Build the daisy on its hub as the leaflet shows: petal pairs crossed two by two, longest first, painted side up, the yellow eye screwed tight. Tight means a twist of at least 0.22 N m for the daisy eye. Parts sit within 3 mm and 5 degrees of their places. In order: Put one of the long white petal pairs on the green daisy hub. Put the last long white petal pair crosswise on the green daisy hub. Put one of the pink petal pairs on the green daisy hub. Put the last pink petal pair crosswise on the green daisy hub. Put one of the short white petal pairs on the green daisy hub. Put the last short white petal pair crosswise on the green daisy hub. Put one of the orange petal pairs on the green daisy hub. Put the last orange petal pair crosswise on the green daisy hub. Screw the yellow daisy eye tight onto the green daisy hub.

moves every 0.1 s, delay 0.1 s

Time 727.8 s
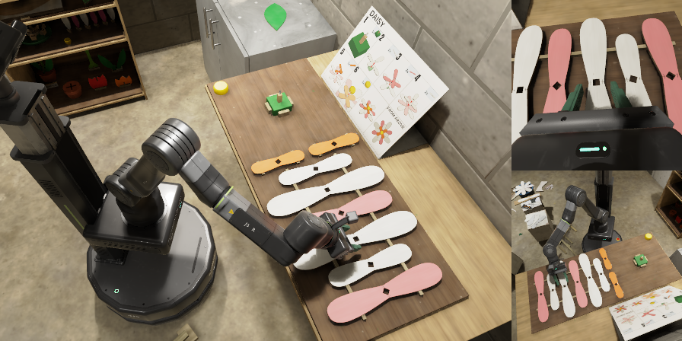C556 R568753363565572525536500407052e453679385

R511507507500499500500
R508510505
R505508503
R502504502
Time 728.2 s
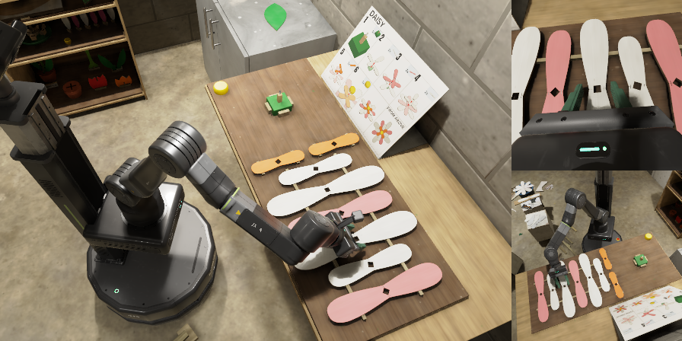C556 R572756365564572525536500407052e457681384

R500501501
hold
hold
R499499501500500500460
R500500501500500500460
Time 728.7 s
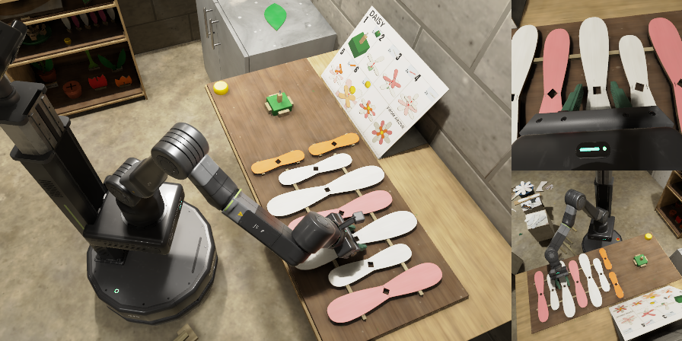C556 R573758365564572526537500407052e458682384

R500500501500500499460
R499499500500500499460
R499499500499500500490
R499499501499500500490
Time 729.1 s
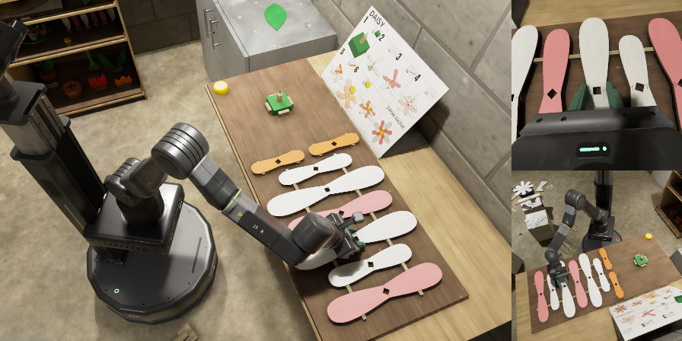C556 R573758365565572526537500407035e458682384

R499499501500500500490
hold
hold
hold
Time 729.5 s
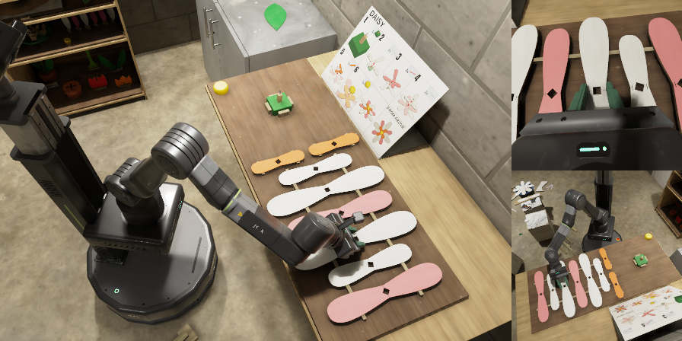C556 R573758365565572525537500407035e457682384

hold
R500492501
R499485503
R493478514500497500500
R487475526500494500500
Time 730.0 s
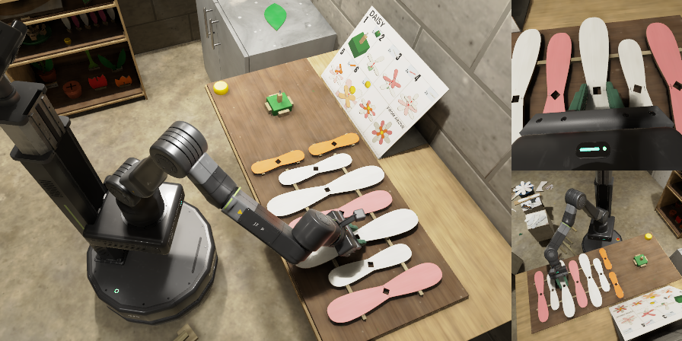C556 R573754366565572526537500407035e457681385

R481475537500491500500
R477478544500489500500
R475482549500487500500
R474485550500485500500
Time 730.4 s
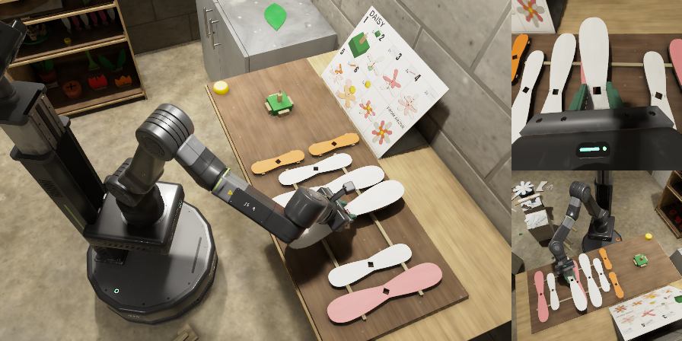C556 R565744382561572534549500413035e449675392

R473487551500483501500
R472489551500483501500
R471491551500482500500
R470492550501481500500
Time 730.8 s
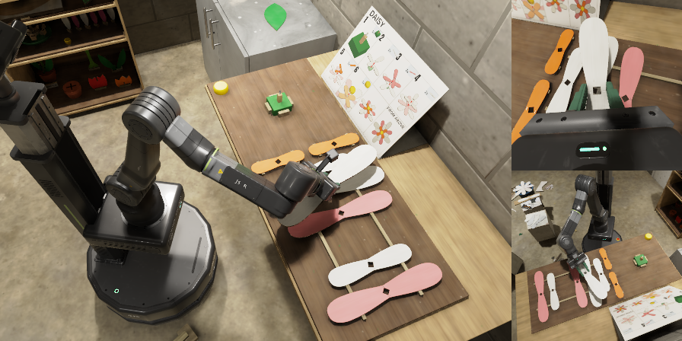C556 R554739404551572547568500427035e442669400

R469493550501481501500
R469494550500481500500
R469495549500480500500
R469495549501480500500
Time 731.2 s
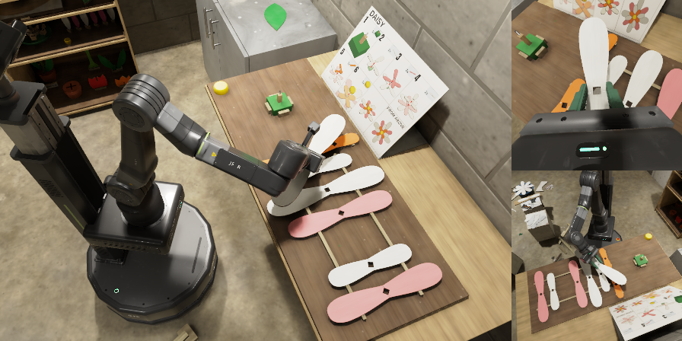C556 R541737425536572559586499449035e436666406

R469496549501481500500
R468496549501481500500
R468496548500481500500
R468497548500481500500
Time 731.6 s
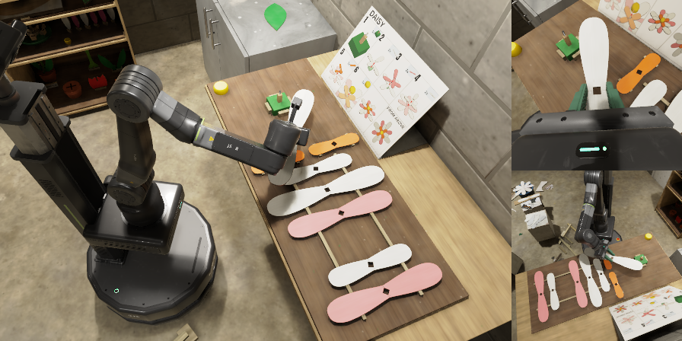C556 R528735446518572567597500475035e432664411

R468498548501482501500
R468499548501483501500
R469500547500484500500
R470501545500486500500
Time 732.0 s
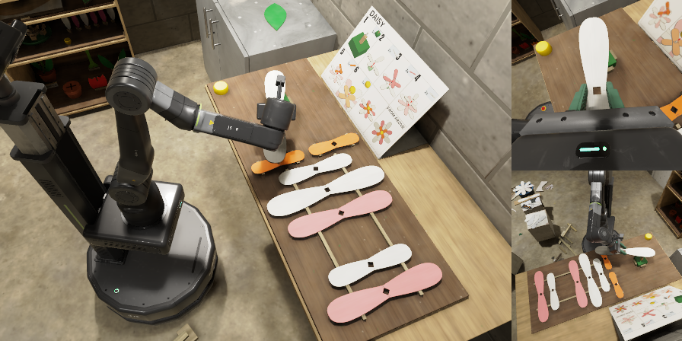C556 R515735466500572569600500500035e429664416

R474503538501489500500
R480503530501491500500
R488502517500495500500
R496500506
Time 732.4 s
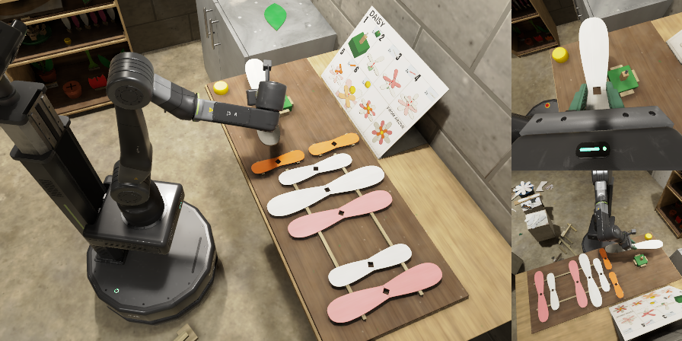C556 R505736481489572568599500516035e428663420

hold
hold
R499500500
hold
R504499504500498500500
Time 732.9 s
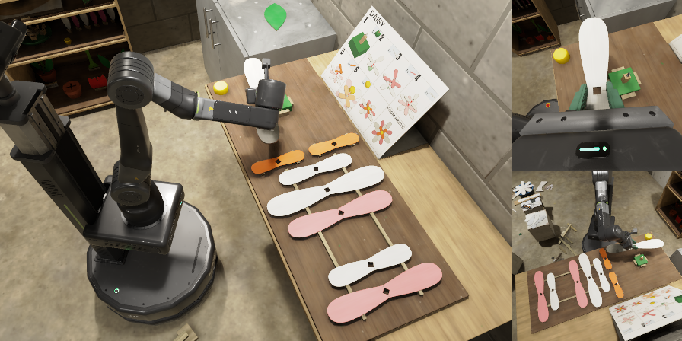C556 R504736482489572568599500516035e428663421

R514497510500494500500
R523498517501491500500
R528500521501490500500
R527504522501490500500
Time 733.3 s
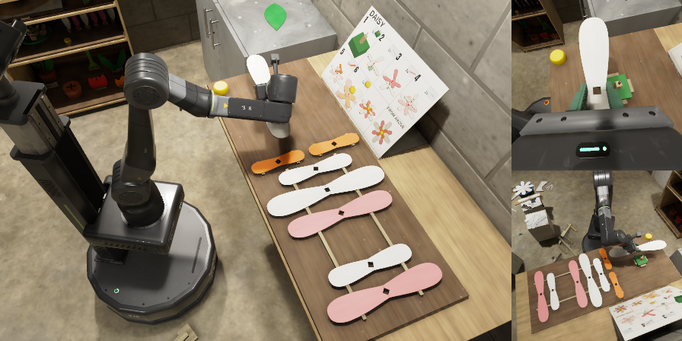C556 R511736487483572567597500525035e436666423

R525508520500491500500
R517508514500493500500
R507504506
hold
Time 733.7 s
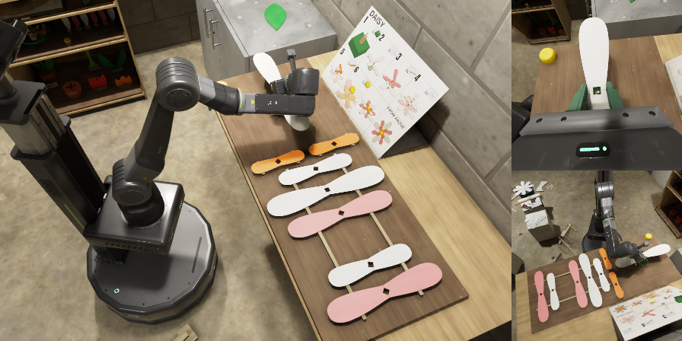C556 R521739495474572564593501537035e452673428

hold
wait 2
R499499498
hold
R499499498
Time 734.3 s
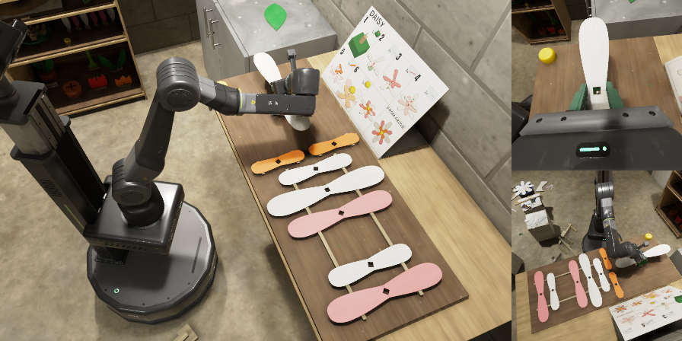C556 R521739494474572565593500537035e452673428

hold
hold
hold
R499501500
R499502500
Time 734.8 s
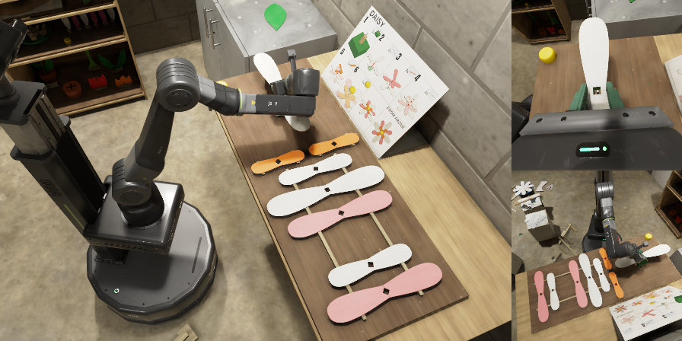C556 R521739494474572565593500537035e452673428

R499503500
R499504500
R499504500
R499504499
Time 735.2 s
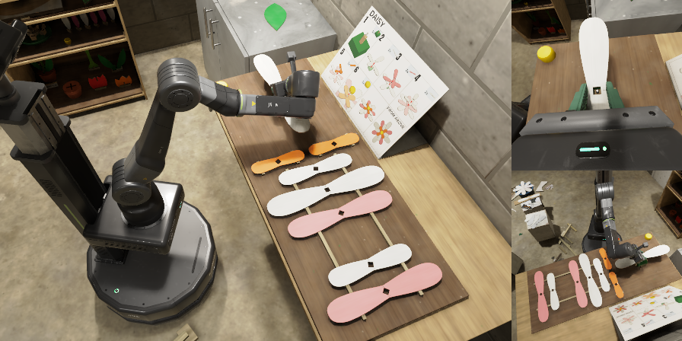C556 R521741494474572565593500537035e453674428

R498504499
R499504499
R499504500
R499505500
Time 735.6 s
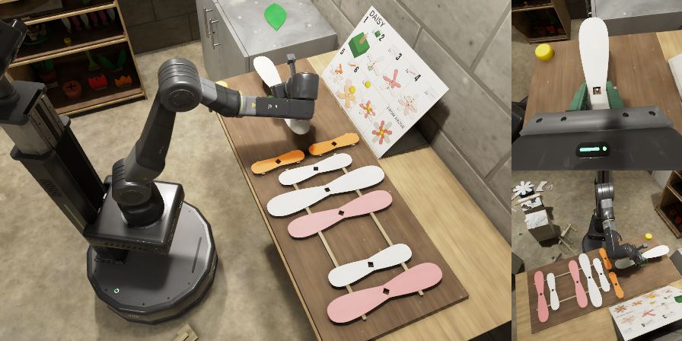C556 R521743494474572565593500537035e453674428

R499504499
R499504499
R499505499
R499505500
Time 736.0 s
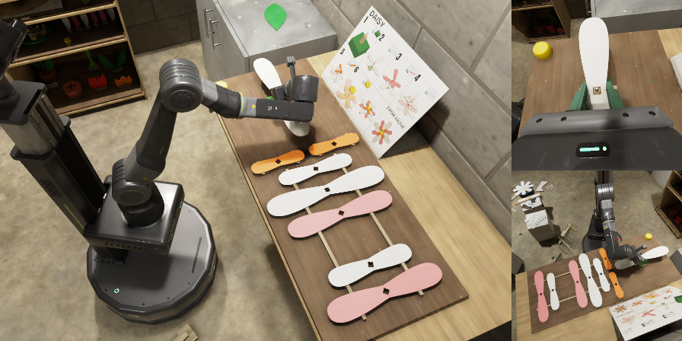C556 R521746494474572565593500537035e454674428

R499504500
R499504499
R499504499
R499505499
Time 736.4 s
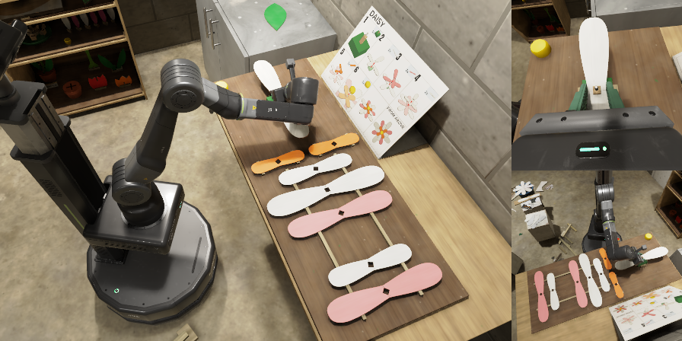C556 R521748494474572565593500537035e455675428

R499505500
R499504500
R499504499
R499504499
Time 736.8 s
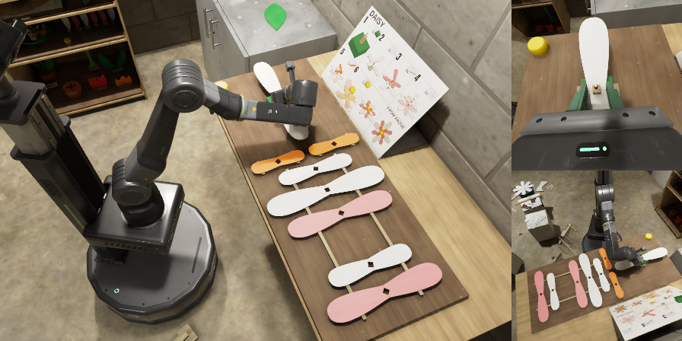C556 R521750494474572565593500537035e455675428

R499504499
R499504500500500500514
R499503500500500500513
hold
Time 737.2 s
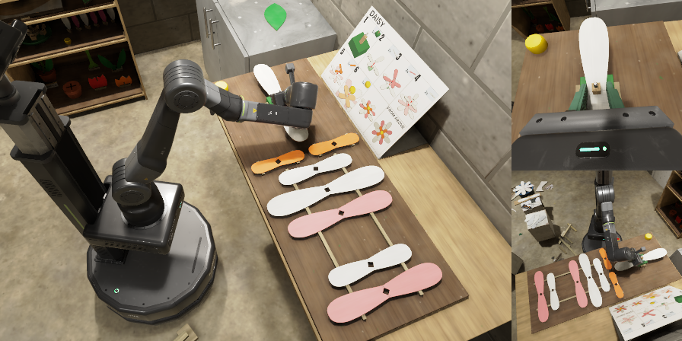C556 R521752494474572565593500537038e456675429

R499500499
hold
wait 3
R500494497500500500504
R501488494
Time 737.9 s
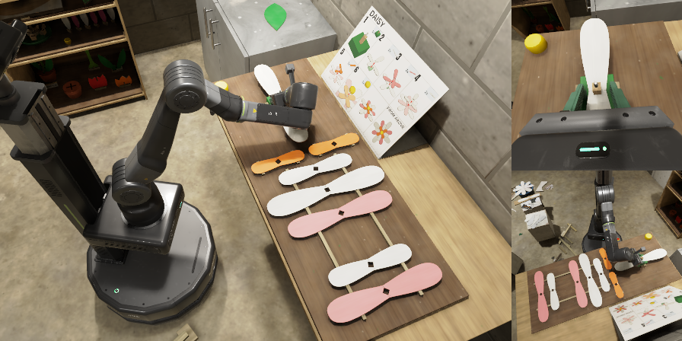C556 R521752494474572565593500537048e456675429

R503480488
R505475483500501500500
R509475478500505500500
R512479475500510500500
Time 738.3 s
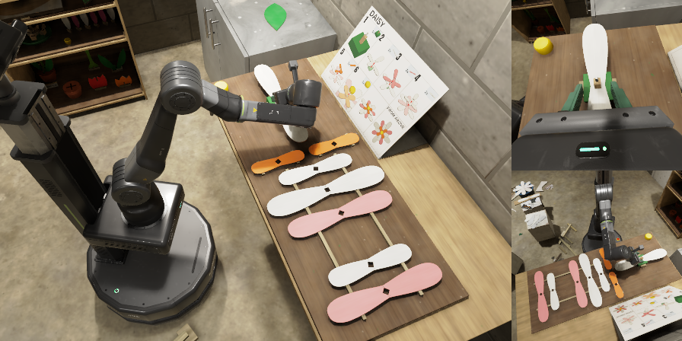C556 R523744489475572565594500535052e455674426

R513484471500514501500
R514489469499517501500
R515492466499518500500
R516495465499519500500
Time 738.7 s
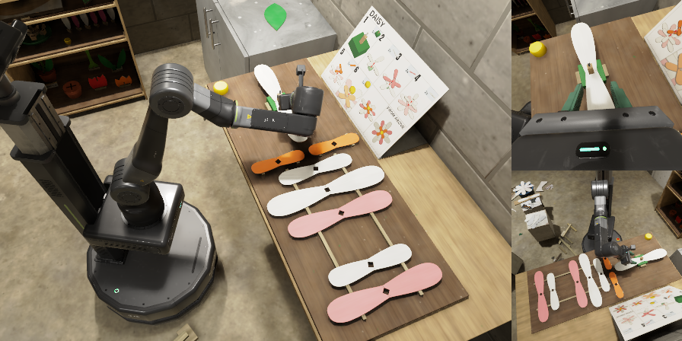C556 R529738476489572569599501514052e450671421

R516498464500519500500
R515500464500519499500
R514502462499519499500
R514503462499519500500
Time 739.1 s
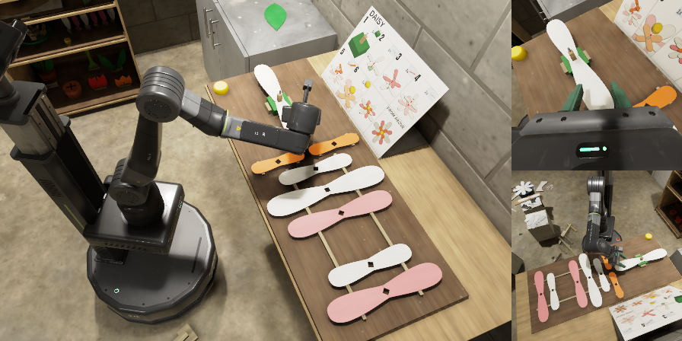C556 R536737460509572569599501486052e445669415

R514506462499519500500
R513507461499519500500
R512507461499519499500
R512508461499519499500
